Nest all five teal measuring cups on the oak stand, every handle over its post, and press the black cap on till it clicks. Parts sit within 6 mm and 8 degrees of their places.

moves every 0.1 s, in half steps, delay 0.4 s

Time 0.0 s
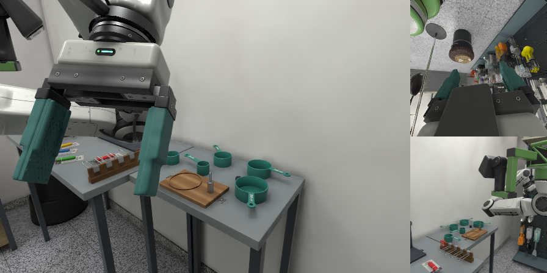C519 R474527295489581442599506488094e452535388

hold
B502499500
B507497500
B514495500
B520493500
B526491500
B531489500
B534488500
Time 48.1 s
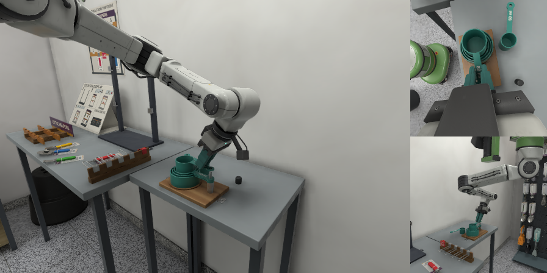C519 R494575407458585533562500579015e450496430

R498508499497500497500
R500504500
R500500500
hold
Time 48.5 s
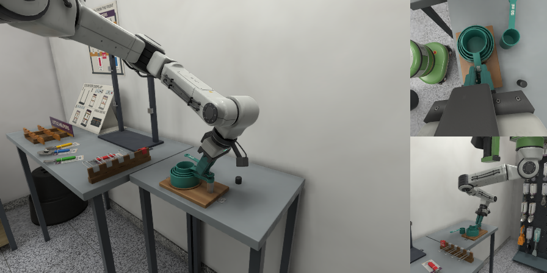C519 R494580407459585532562500579015e452495430

hold
hold
R500498500500500500517
R500500500
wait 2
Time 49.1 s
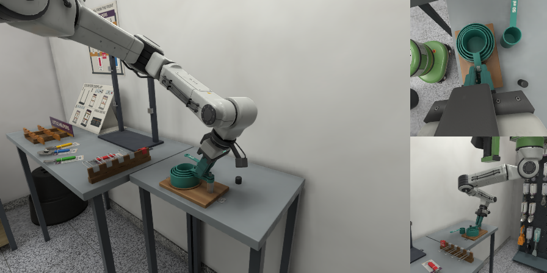C519 R494581407460586531562500579015e451495430

hold
hold
hold
hold
R500488500
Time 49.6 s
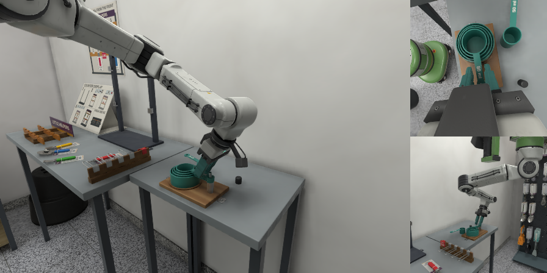C519 R494581407460586531562500579032e451495430

R499476502
R495464515501502503500
R490458533504504506500e500450511
R480468563508508510500e501434512
R474484591512512512500e495442511
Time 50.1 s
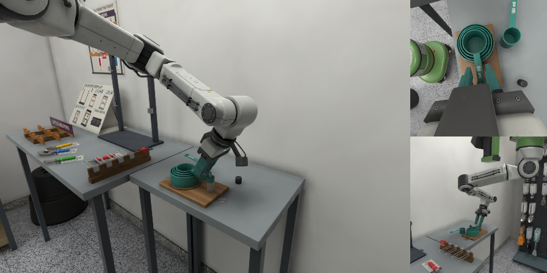C519 R494579407460586531562500579032e451495430

R468494610515514516500e480470511
R466496619515514516500e465500510
R465496620517514516500e456518509
R465498616517516516500e457522507
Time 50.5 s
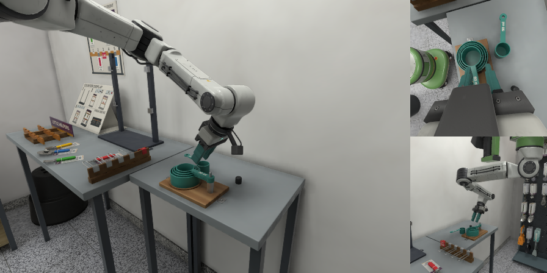C519 R491573417457582537565500576032e451485432

R472504597514514513500e474516504
R477512575511510509500
R487520544508506506500
R494524519
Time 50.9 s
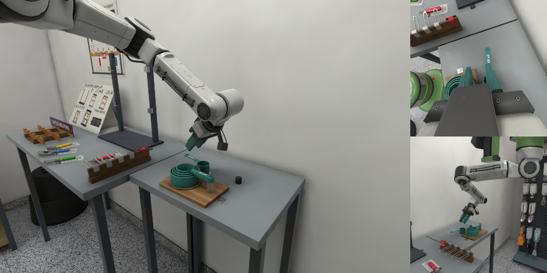C519 R484572442453572550573500569032e444483434

R500518504502502501500
R500508500
hold
hold
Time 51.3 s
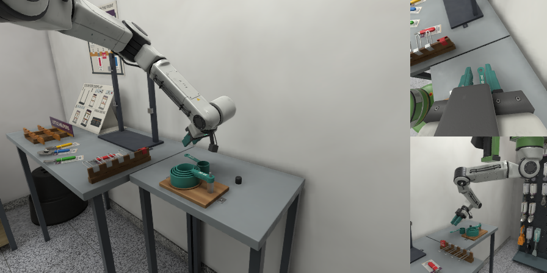C519 R480575455451565558577500564032e441485435

hold
hold
hold
R500508500
R500518500
